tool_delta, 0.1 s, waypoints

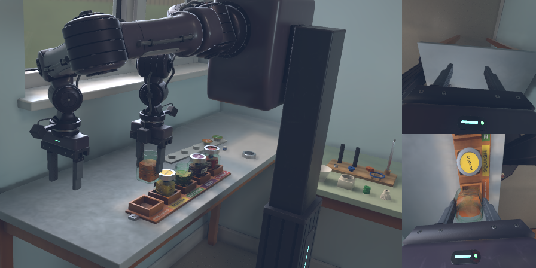R -101 465 1180, 0 100 1, 87 0 -50, 56. L -287 455 1006, 0 100 0, -87 0 50, 68. Base. Camera 1421, 3 29 96, 100 -9 0

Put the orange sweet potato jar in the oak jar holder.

R482508550500499499489 L499501500500500500500 B500500500
